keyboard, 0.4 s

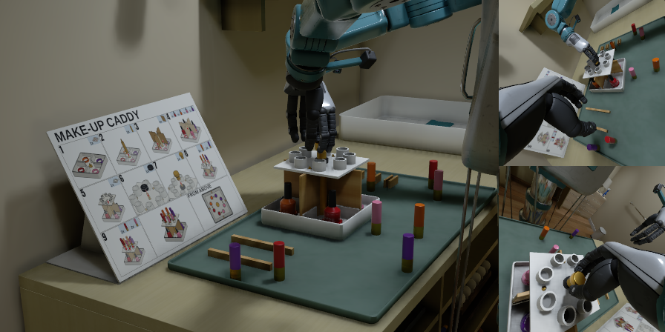R 143 386 1452, 0 100 0, 20 0 -98, 25, tips 15 24 124, 24 65 126, 7 64 126. L 87 303 1181, 0 100 0, 21 0 -98, 42, tips 15 -18 124, 23 -75 126, 6 -75 125. Base. Camera 562, -1 28 96, 100 2 0

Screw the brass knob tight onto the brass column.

R> e17 x18 thumb 1 12 -3 index -1 -6 -2 middle -1 -2 -2
